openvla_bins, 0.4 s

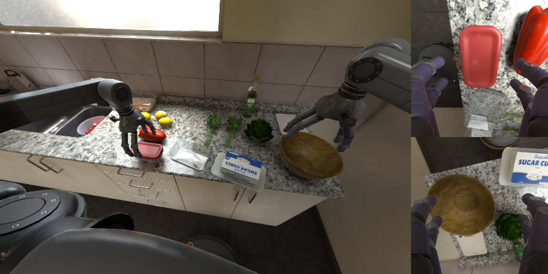R 399 4 509, 0 68 73, -95 -23 22, 151, tips 22 -87 176, 22 87 176, -22 87 176, -22 -87 176. L -306 27 673, 4 70 71, 18 -71 68, 127, tips 22 73 176, 22 -73 176, -22 -74 176, -22 73 176. Camera 627, 0 -68 -73

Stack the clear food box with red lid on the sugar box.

128 128 128 128 128 128 255 128 128 128 128 128 128 128 128 128 128 128 128 126 135 135 128 128 128 215 128 128 128 128 128 128 128 128 128 128 128 128
